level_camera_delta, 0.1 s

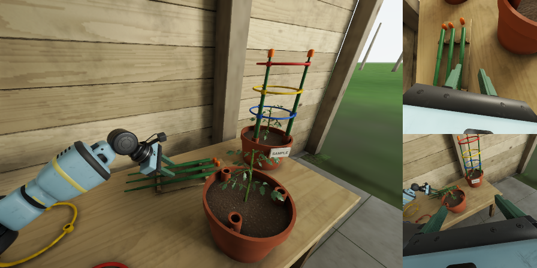R 401 -18 -56, -12 43 90, 99 -2 14, 110. L -117 370 446, 55 77 33, 15 30 -94, 40. Base. Head 6 26. Camera 1184, 0 44 90, 100 0 0

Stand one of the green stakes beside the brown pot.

R500500500 L487541529501487503500 B500500500
